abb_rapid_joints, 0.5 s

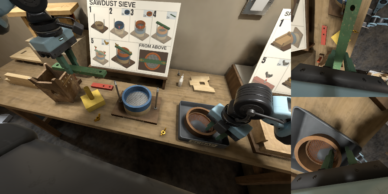R joints 111 46 -91 118 -99 86 -68, 445 -190 814, 0 0 -100, -64 -77 0, 36. L joints -20 114 61 108 107 -93 -48, 464 378 993, 0 0 -100, -100 -6 0, 27. Torso joints 356. Base. Camera 205 21 1251, 60 17 -78, 28 -96 0
T_ROB_R: MoveAbsJ [111.4,46.3,-90.7,118.0,-99.4,86.4,-68.4], vmax, fine, tool0;
T_ROB_R: g_MoveTo 35.9;
T_ROB_L: MoveAbsJ [-20.1,113.9,61.4,107.9,106.6,-92.8,-48.5], vmax, fine, tool0;
T_ROB_L: g_MoveTo 27.0;
Set_torso [356.4];
Set_base [0.0,0.0,0.0];

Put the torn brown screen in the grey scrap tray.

T_ROB_R: MoveAbsJ [114.1,46.5,-91.0,118.6,-97.1,87.1,-68.0], vmax, fine, tool0;
T_ROB_R: g_MoveTo 42.1;
T_ROB_L: MoveAbsJ [-19.8,113.8,61.6,107.9,106.7,-93.1,-48.5], vmax, fine, tool0;
T_ROB_L: g_MoveTo 0.0;
Set_torso [354.7];
Set_base [0.0,-0.1,0.0];
